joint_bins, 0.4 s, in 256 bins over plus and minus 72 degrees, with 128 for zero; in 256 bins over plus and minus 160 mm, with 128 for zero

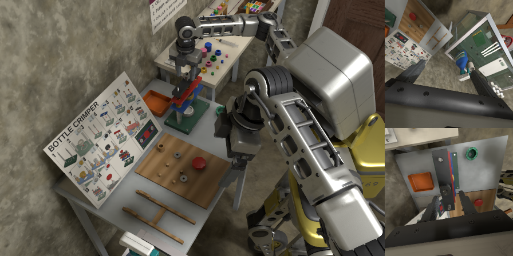R joints 78 84 -73 96 89 -95 -51, 387 -474 1032, 0 0 -100, -89 45 0, 48. L joints -19 147 73 101 136 -97 64, 316 119 1349, 29 0 -96, 0 100 -1, 110. Torso joints 463. Base. Camera 386 533 1953, -1 -63 -78, -100 3 0

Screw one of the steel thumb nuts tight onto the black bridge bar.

132 119 123 139 128 129 118 110 128 128 128 128 128 128 128 255 128 128 128 128
